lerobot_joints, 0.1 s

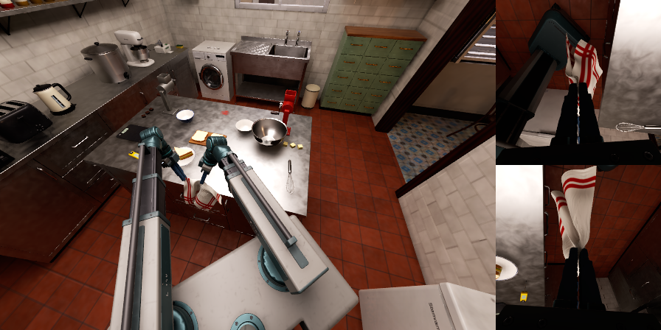R joints -1 22 24 25 -84 -50, 517 -64 219, 9 41 -91, -78 60 20, 2. L joints -11 117 118 14 -110 -118, 582 11 219, -39 -16 -91, 72 -67 -18, 2. Torso joints 846. Camera 27 -37 891, 54 -31 -78, -49 -87 0
{"right_j1.pos": -0.9, "right_j2.pos": 21.7, "right_j3.pos": 23.8, "right_j4.pos": 24.6, "right_j5.pos": -84.5, "right_j6.pos": -50.4, "right_grip.pos": 3, "left_j1.pos": -11.0, "left_j2.pos": 117.0, "left_j3.pos": 117.8, "left_j4.pos": 14.5, "left_j5.pos": -110.3, "left_j6.pos": -117.5, "left_grip.pos": 3, "t1.pos": 845.9}

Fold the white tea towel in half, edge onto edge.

{"right_j1.pos": 4.9, "right_j2.pos": 34.5, "right_j3.pos": 36.6, "right_j4.pos": 30.7, "right_j5.pos": -86.7, "right_j6.pos": -65.8, "right_grip.pos": 5, "left_j1.pos": -11.1, "left_j2.pos": 128.4, "left_j3.pos": 129.0, "left_j4.pos": 18.9, "left_j5.pos": -109.7, "left_j6.pos": -117.0, "left_grip.pos": 1, "t1.pos": 845.9}
